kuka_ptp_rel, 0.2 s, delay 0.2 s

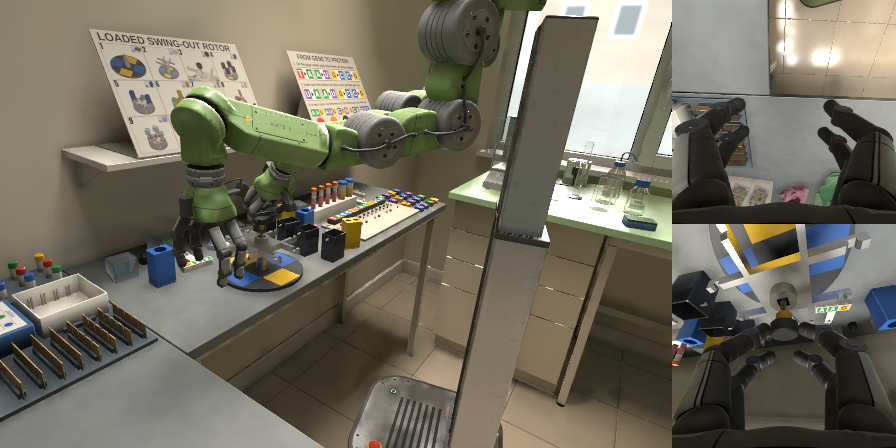R joints -59 29 40 16 -3 -103 33, 496 208 165, 50 -28 -82, 49 87 0, 29, tips 18 -22 147, 18 24 147, -18 18 146, -18 -18 146. L joints 46 -2 70 36 46 -129 -14, 404 539 185, 0 0 -100, -97 24 0, 87, tips 18 52 147, 18 -51 146, -18 -51 147, -18 51 147. Torso joints 817. Base. Camera -13 1083 527, 31 -88 -35, -93 -35 7

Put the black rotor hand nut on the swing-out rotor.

R: PTP_REL {A1 -0.03, A2 0.49, A3 -1.09, A4 -0.20, A5 -0.43, A6 0.85, A7 0.10}
R: GRIP(14.0)
R: SET_thumb({thumb_x 0.0, thumb_y 2.1, thumb_z -0.7})
R: SET_index({index_x 0.0, index_y -3.6, index_z -1.6})
R: SET_middle({middle_x 0.0, middle_y -2.7, middle_z -1.1})
R: SET_ring({ring_x 0.0, ring_y 2.5, ring_z -0.5})
L: PTP_REL {A1 0.01, A2 0.06, A3 -0.05, A4 -0.03, A5 -0.01, A6 0.02, A7 -0.02}
L: GRIP(87.6)
